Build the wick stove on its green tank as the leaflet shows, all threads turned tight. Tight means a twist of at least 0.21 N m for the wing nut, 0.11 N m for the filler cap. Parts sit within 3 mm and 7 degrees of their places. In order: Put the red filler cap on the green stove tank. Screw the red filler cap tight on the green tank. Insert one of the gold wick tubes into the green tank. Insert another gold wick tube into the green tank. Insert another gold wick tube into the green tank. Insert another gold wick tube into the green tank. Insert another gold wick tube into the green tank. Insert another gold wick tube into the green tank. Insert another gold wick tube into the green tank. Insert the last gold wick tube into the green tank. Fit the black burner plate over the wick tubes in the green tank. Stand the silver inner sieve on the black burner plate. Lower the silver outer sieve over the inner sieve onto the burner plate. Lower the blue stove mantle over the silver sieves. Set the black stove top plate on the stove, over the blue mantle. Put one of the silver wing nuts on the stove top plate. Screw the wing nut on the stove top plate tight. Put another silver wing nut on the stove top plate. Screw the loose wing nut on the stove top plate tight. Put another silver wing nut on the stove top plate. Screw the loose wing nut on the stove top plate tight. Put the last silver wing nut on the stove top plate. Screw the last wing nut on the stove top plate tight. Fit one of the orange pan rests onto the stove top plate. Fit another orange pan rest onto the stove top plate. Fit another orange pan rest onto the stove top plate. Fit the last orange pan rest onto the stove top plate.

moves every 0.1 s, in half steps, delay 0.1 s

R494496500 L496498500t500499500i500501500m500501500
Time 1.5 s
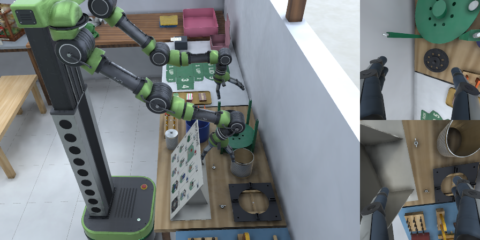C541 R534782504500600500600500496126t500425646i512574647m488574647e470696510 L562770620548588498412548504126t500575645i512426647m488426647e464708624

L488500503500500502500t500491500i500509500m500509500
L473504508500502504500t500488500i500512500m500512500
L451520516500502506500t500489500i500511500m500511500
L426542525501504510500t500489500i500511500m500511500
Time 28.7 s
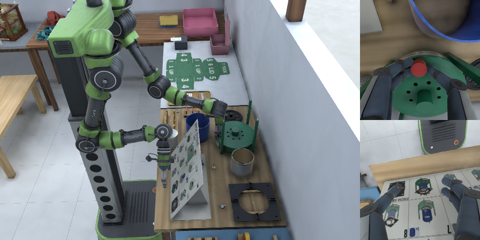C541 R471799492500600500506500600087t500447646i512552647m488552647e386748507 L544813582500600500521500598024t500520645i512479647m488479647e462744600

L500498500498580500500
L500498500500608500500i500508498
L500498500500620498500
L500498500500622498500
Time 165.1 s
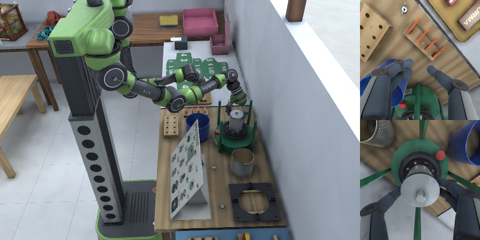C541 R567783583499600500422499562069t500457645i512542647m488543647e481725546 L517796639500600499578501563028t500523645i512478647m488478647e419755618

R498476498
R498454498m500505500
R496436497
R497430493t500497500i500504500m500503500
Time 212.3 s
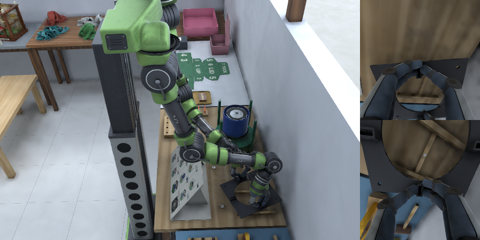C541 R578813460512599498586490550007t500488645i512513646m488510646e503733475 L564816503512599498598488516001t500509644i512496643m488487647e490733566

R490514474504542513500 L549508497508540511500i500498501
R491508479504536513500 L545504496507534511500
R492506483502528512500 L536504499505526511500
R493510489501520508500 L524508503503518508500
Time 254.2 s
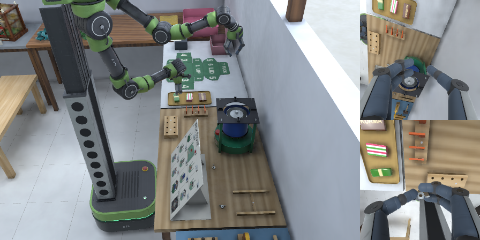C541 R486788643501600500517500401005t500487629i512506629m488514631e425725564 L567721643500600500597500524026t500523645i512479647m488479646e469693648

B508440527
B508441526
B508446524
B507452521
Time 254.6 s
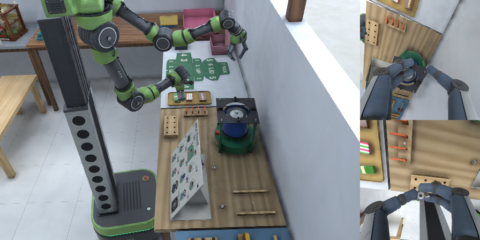C541 R490788625500600500525500403005t500487629i512506629m488514631e435725543 L570722632500600500595500531026t500523645i512479647m488479646e471693630

B505461518
R497498503 B503471513
B502482508
B502493503
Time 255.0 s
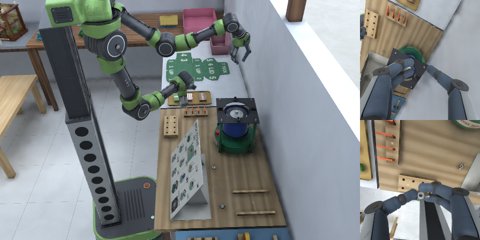C541 R493788614500600501530500404005t500487629i512506629m488514631e441725532 L572722625500600500593500536026t500523645i512479647m488479646e473693621

B509498500
B519497499
B526495500
B523495500
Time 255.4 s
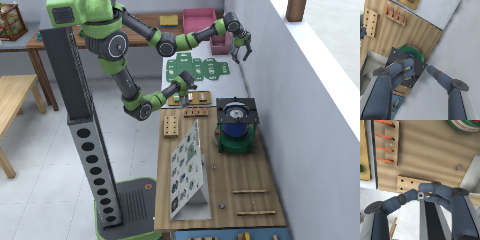C541 R496787615501600500530500405005t500487629i512506629m488514631e448725533 L576721627501600500593500536026t500523645i512479647m488479646e481693621

B512497500
hold
hold
hold
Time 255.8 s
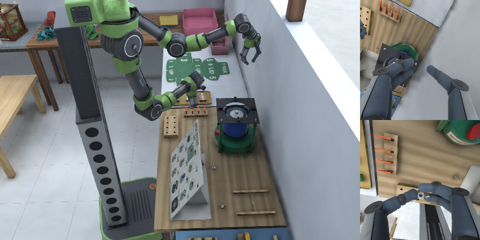C541 R504788615500600500530500404005t500487629i512506629m488514631e451725532 L585723625499600500593501536026t500523645i512479647m488479646e483694621

hold
hold
hold
hold
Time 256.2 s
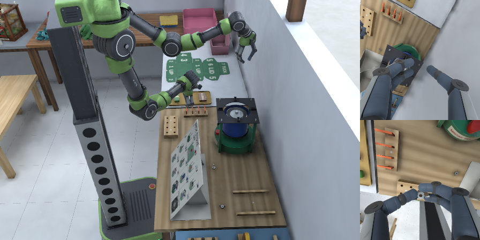C541 R501787615501600500530500405005t500487629i512506629m488514631e451725533 L580721626500600500593500536026t500523645i512479647m488479646e483693621

hold
hold
hold
hold
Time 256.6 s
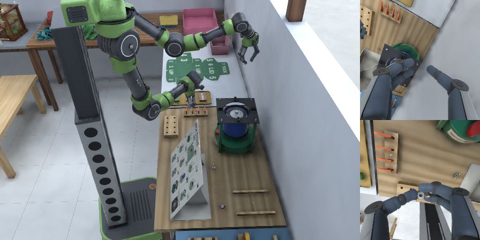C541 R503788615500600500530500405005t500487629i512506629m488514631e451725532 L582722626500600500593500536026t500523645i512479647m488479646e483693621

hold
R514484497500504500500 L500492513500498500500
R526468493500510500500 L494486528500496500500
R552454485500520500500 L484490554500490500500
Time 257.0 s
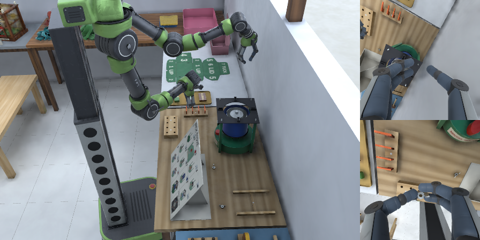C541 R502787615500600500529500404005t500487629i512506629m488514631e451725533 L582721626500600500593500536026t500523645i512479647m488479646e483693621

R574450478500530500500 L476500576500486500500
R594446475500536500500 L474508588500486500500
R603444474500540500500 L476506583500486500500
R606440473500540500500 L482504566500490500500
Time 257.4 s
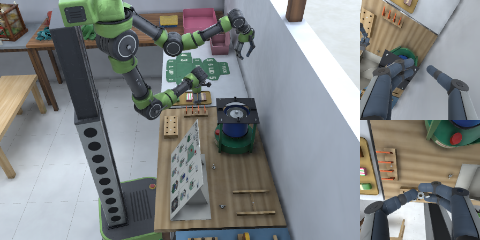C541 R517778611500600500511500401005t500487629i512506629m488514631e457724534 L579721640500600500590500544026t500523645i512479647m488479646e481695628

R605440470500540500500 L487502546500492500500
R600440471500538500500 L492500523
R591446474500534500500
R574462478500528500500
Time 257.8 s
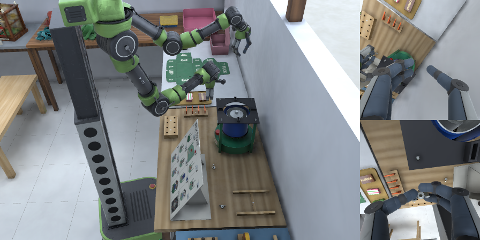C541 R533769607499600500490500400005t500487629i512506629m488514631e463721536 L577722648500600499588500547026t500523645i512479647m488479646e480696630

R556482482500522500500 L496496499
R534504489498514499500
R515518495
R503520499
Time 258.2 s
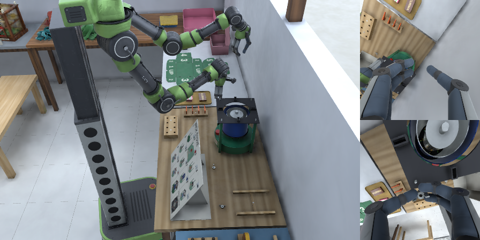C541 R545765604499600500476500403005t500487629i512506629m488514631e469719538 L577721648500600500588500548026t500523645i512479647m488479646e480696630

hold
hold
R496498499
hold
hold
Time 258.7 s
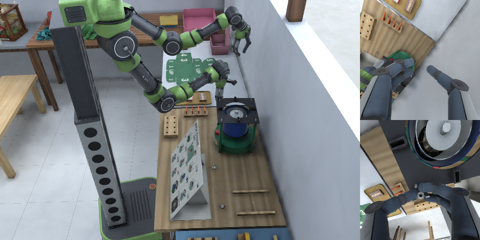C541 R545767604499600500475500403005t500487629i512506629m488514631e470719538 L577721648500600499588500548026t500523645i512479647m488479646e480696630

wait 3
R505506508503500499500
R512512515
R510520514
R504524508
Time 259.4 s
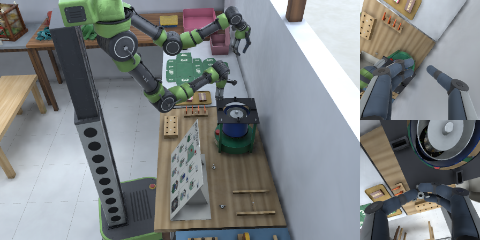C541 R546769606500600501475501403005t500487629i512506629m488514631e471718539 L577721648500600500588500548026t500523645i512479647m488479646e480696630

R499526502
R498522499
R497514497
hold
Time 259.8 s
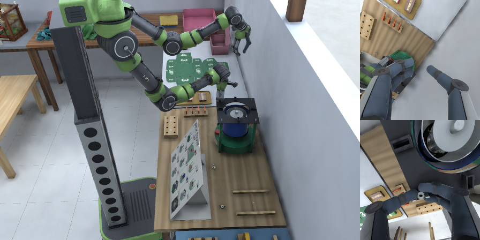C541 R547773606500600501475501403005t500487629i512506629m488514631e471718539 L577721648500600499588500548026t500523645i512479647m488479646e480696630

R496502499
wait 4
Rt500501499m500497499
R496500499t500501500m500499500
Rt500498500i500502500m500501500
Rt500497500i500503500m500503500
Rt500496500i500505500m500504500
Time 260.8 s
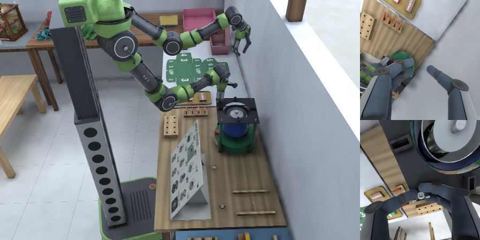C541 R547773606500600501475501403008t500486629i512507629m488515631e471718539 L577721648500600499588500548026t500523645i512479647m488479646e480696630

R496496499t500491500i500512501m500509500
R496480499t500486500i500516501m500511500
R498464499t500492500i500508501m500502499
R499462497500492500500t500491500i500511501m500507500
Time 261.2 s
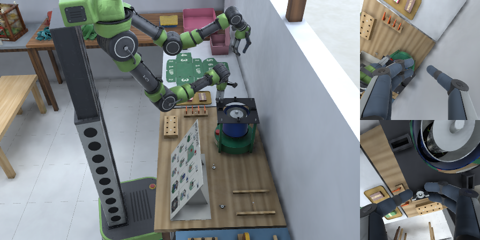C541 R547772606500600501475501403028t500476629i512519630m488524631e471718539 L577721648500600499588500548026t500523645i512479647m488479646e480696630

R500472494499484502500t500487507i500516506m500513507
R500482489497472501500t500484516i500519515m500520516
R500486487496464500500t500488514i500519515
R499488485496460499500
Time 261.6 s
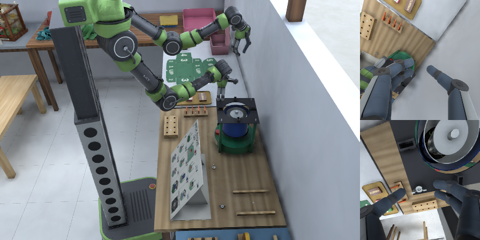C541 R547767605499600499489499401065t500459642i512540643m488542644e473717540 L577721648500600499588500548026t500523645i512479647m488479646e480696630

R501488485498458499500t500495504m500503503
R499488485496456500500m500501501
R499488485496456500500t500497501
R499488485496456499500
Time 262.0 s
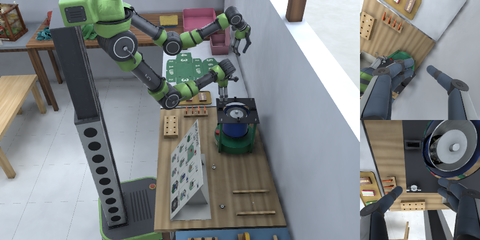C541 R547765602500600497515497401073t500454646i512545646m488545647e476715540 L577721648500600500588500548026t500523645i512479647m488479646e480696630

R499488485496458499500
R499488485496458499500
R499488487496458499500
R499490487498462499500
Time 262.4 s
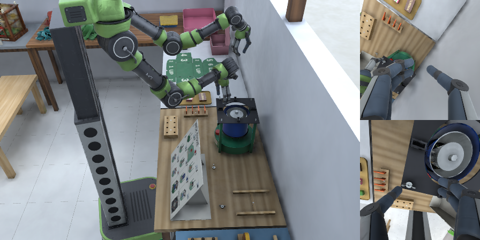C541 R548764600502600495540495408074t500454646i512545646m488545647e479713541 L577721648500600499588500548026t500523645i512479647m488479646e480696630

R498492489498468499500
R497494490498476499500
R498494493498482499500
hold
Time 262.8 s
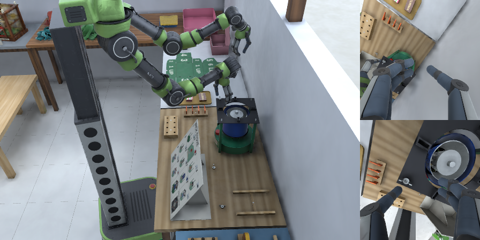C541 R548763598504600495554494416074t500454646i512545646m488545647e480712542 L577721648500600499588500548026t500523645i512479647m488479646e480696630

hold
hold
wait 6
R499508497500498500500
R499516497
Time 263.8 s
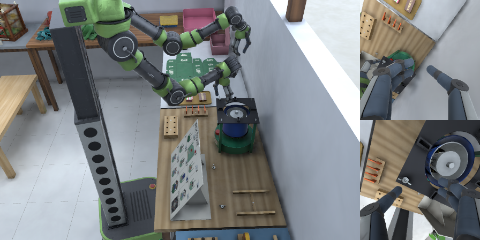C541 R548763598504600495556493418074t500454646i512545646m488545647e481712542 L577721648500600499588500548026t500523645i512479647m488479646e480696630

R499520497
R498518499
R500512504
R505506510
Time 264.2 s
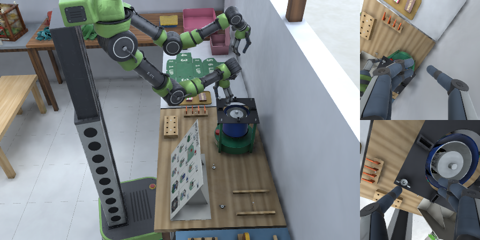C541 R548766598504600494557493418074t500454646i512545646m488545647e481712542 L577721648500600499588500548026t500523645i512479647m488479646e480696630

R508500514
R510498512
R516498508
R518498504
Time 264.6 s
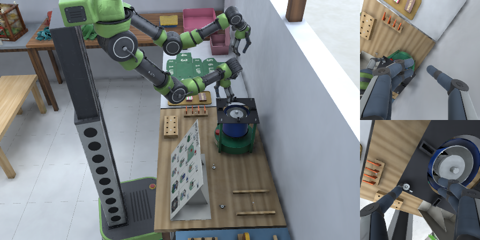C541 R550767601504600494557493418074t500454646i512545646m488545647e484710544 L577721648500600499588500548026t500523645i512479647m488479646e480696630

R522498499
R520498497t500501500
R521498490t500502500
R517498487t500503500
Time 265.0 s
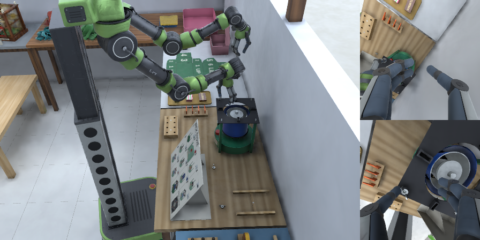C541 R554767600504600494557493418075t500452645i512545646m488545647e487707545 L577721648500600499588500548026t500523645i512479647m488479646e480696630

R516498485
R513498481t500504500
R508500477
R502500477t500505500
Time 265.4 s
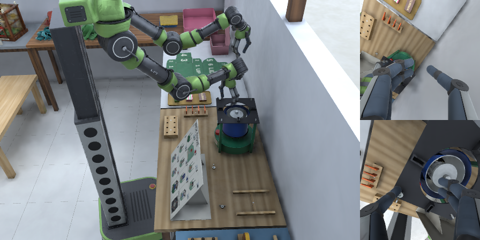C541 R557767598504600495557493418075t500453645i512545646m488545647e488706544 L577721648500600499588500548026t500523645i512479647m488479646e480696630

R496500477
R491498478
R489498479t500504500
R485498482t500503500
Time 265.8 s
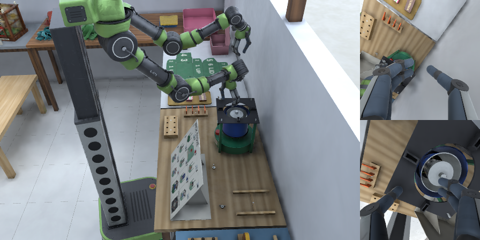C541 R556767595504600495557493418072t500456645i512545646m488545647e487708542 L577721648500600499588500548026t500523645i512479647m488479646e480696630

R480498484t500502500
R479498488
R477500494t500499500
R475500497t500497500
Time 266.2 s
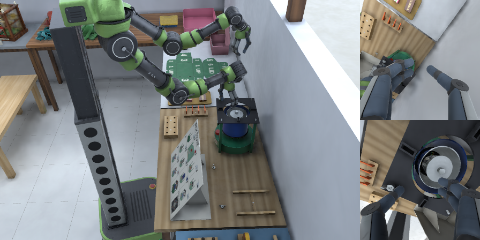C541 R554767592504600495556493418069t500459645i512545646m488545647e485710541 L577721648500600499588500548026t500523645i512479647m488479646e480696630

R476500502t500496500
R476500506
R479500510t500495500
R483498513t500495500
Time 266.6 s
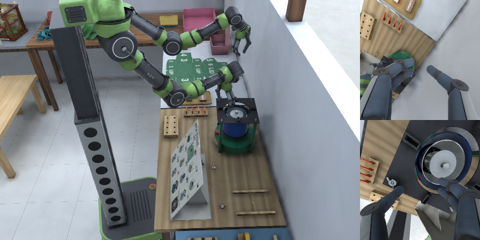C541 R550767593504600495557493418070t500457645i512545646m488545647e481713540 L577721648500600500588500548026t500523645i512479647m488479646e480696630

R486498516t500495500
R489498519t500495500
R492498521t500495500
R496498522t500495500
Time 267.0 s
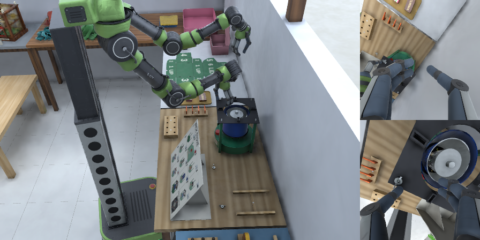C541 R548767596504600494557493418072t500455645i512545646m488545647e481712541 L577721647500600500588500548026t500523645i512479647m488479646e480696630

R502498522t500495500
R508498520
R511498517
R515498512
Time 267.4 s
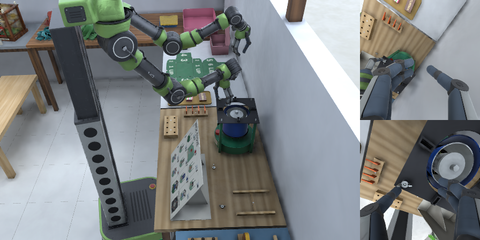C541 R549767599504600494557493418076t500452646i512545646m488545647e482711543 L577721648500600500588500548026t500523645i512479647m488479646e480696630

R518498509t500499500
R520498503t500501500
R520498499t500502500
R519498494t500503500
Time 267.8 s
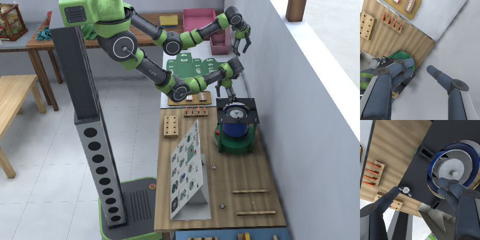C541 R552767601504600494557493418078t500450645i512545646m488545647e486708545 L577721648500600499588500548026t500523645i512479647m488479646e480696630

R519500490t500504500
R516500487t500505500
R514498484t500505500
R511498481t500506500
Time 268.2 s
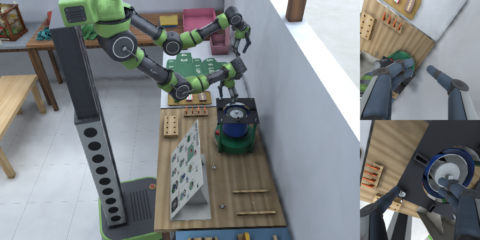C541 R556767599504600495557493418076t500451645i512545646m488545647e488706545 L577721648500600499588500548026t500523645i512479647m488479646e480696630

R506498479t500506500
R500500477t500506500
R494500476t500505500
R491500478
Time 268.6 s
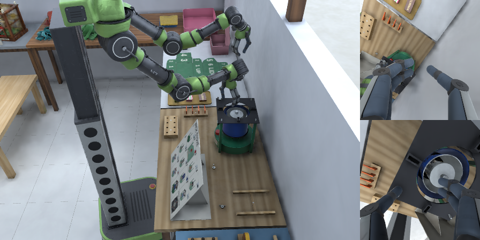C541 R557767597504600495557493418073t500455645i512545646m488545647e488707544 L577721648500600499588500548026t500523645i512479647m488479646e480696630

R488498481t500503500
R483498483
R480498486
R478498490t500499500
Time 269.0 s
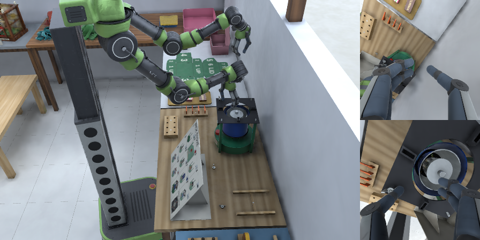C541 R555767593504600495556493418069t500458645i512545646m488545647e485710541 L577721648500600499588500548026t500523645i512479647m488479646e480696630

R477500494
R475500499t500497501
R475500504t500496501
R478500507t500495500
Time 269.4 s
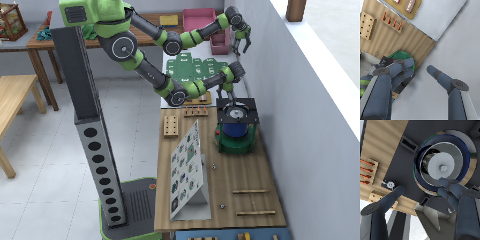C541 R552767592504600495557494418069t500458646i512545646m488545647e483712540 L577721648500600500588500548026t500523645i512479647m488479646e480696630

R479500510t500495500
R483498513t500495500
R486498516t500495500
R491498520
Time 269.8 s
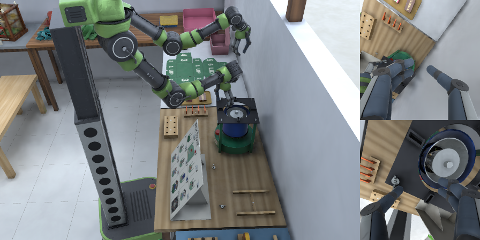C541 R548767594504600495557493418072t500456646i512545646m488545647e480713540 L577721648500600500588500548026t500523645i512479647m488479646e480696630

R494500521t500495499
R499498521
R503498520
R508498520t500497500
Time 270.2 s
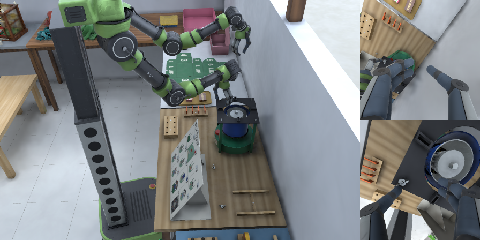C541 R548767598504600494557493418075t500453645i512545646m488545647e481712542 L577721648500600500588500548026t500523645i512479647m488479646e480696630

R512498515
R513498511
R511498506
Rt500501500
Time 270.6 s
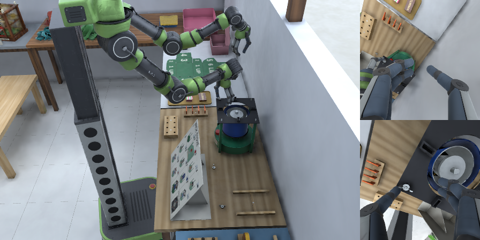C541 R550767601504600494557493418077t500451645i512545646m488545647e484709544 L577721648500600499588500548026t500523645i512479647m488479646e480696630

Rt500502500
Rt500503500
Rt500504500
hold
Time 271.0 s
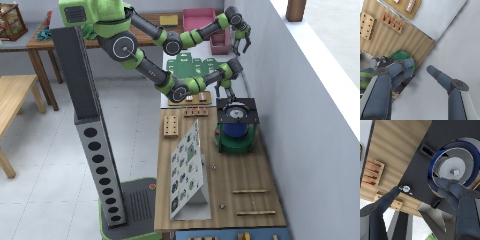C541 R550767601504600495557493418076t500451645i512545646m488545647e484709544 L577721648500600499588500548026t500523645i512479647m488479646e480696630

Rt500504500
Rt500504500
Rt500505500
hold
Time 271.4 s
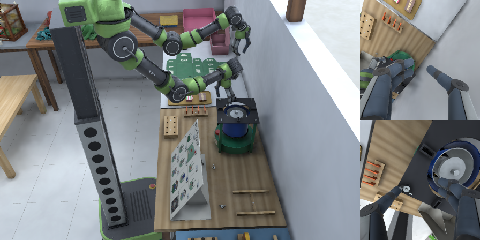C541 R550767601504600494557493418075t500453645i512545646m488545647e484709544 L577721648500600499588500548026t500523645i512479647m488479646e480696630

hold
Rt500505501
hold
R501498498
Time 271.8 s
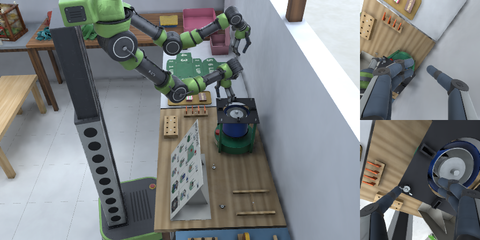C541 R550767601504600495557493418073t500454646i512545646m488545647e484709544 L577721648500600499588500548026t500523645i512479647m488479646e480696630

R507498498t500504500
R515498499
R520500497
R522500493
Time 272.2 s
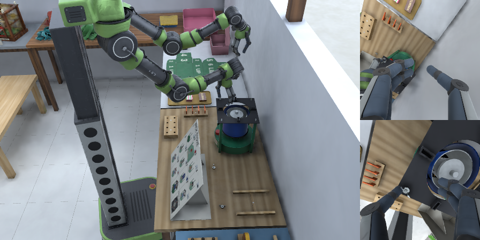C541 R552767601504600494557493418073t500455646i512545646m488545647e485708545 L577721648500600499588500548026t500523645i512479647m488479646e480696630

R519500488
R517498483t500503499
R514498480
R508498477t500502499
